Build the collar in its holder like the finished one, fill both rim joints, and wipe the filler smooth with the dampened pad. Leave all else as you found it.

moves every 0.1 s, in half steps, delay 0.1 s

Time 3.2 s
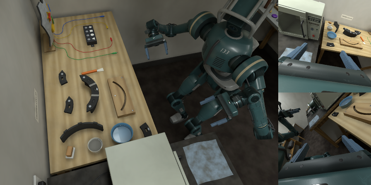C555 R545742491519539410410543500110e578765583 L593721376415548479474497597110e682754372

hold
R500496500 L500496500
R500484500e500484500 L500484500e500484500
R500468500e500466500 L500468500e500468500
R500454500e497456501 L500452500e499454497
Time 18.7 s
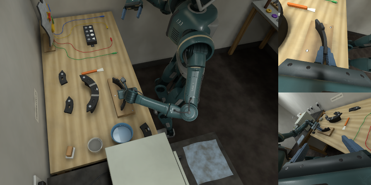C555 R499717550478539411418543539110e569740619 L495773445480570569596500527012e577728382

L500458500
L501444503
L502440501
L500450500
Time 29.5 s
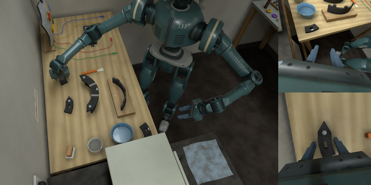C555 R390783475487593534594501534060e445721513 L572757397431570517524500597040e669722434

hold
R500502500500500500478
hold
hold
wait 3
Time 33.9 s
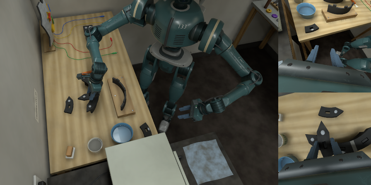C555 R448760423470594483458503591039e447718504 L572757397431570517525500597040e669722434

R575504488498462499500
R576504491498462499500
R579504494500462500500
R580504495500460500500
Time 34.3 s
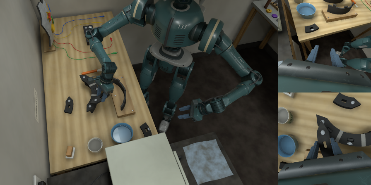C555 R463761421476594475434503575039e448720502 L572757397431570517525500597040e669722434

R581504498500462500500
R584506501498462499500
R585506504498462499500
R582506505500464500500
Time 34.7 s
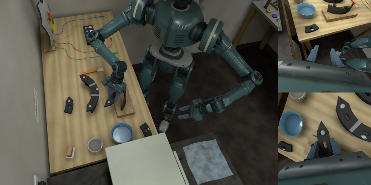C555 R481762420484593468415503553039e451722499 L572757397431570517525500597040e669722434

R567504504500472500500
R549504504500478500500
R527502504
hold
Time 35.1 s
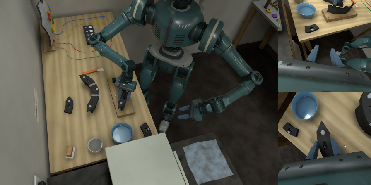C555 R494763421490593466407503535040e453724496 L572757397431570517524500597040e669722434

hold
hold
hold
hold
R500502491502498501490
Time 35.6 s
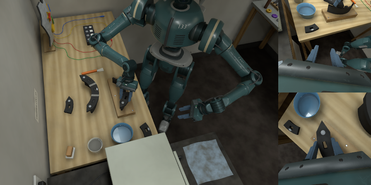C555 R494763421490593466407503535043e453724496 L572757397431570517524500597040e669722434

R499502484
R499508488503498499500
R500516496
R500522500500500500500
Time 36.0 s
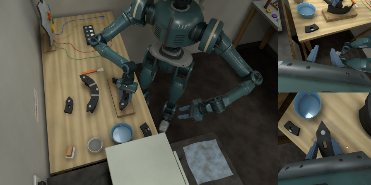C555 R494764419491594467406503534043e454723495 L572757397431570517524500597040e669722434

R500530500
R500542500
R500550500
R500552500
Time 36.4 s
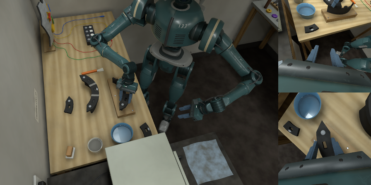C555 R494764419489593465406502534044e454724495 L572757398431570517525501597040e669722434

hold
hold
hold
R503510504
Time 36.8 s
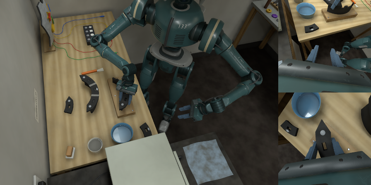C555 R494768418490593466406502534044e455725496 L572757397431570517524500597040e669722434

R503498504
R503494504
hold
hold
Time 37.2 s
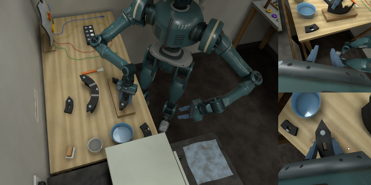C555 R494767419491594467406502534044e454725495 L572757397431570517524500597040e669722434

hold
R498492499
R500484500
R500482500
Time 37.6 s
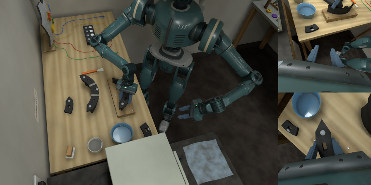C555 R494765419491594467406503534044e454724495 L572757397431570517525500597040e669722434

R500486500
R500492500
hold
hold
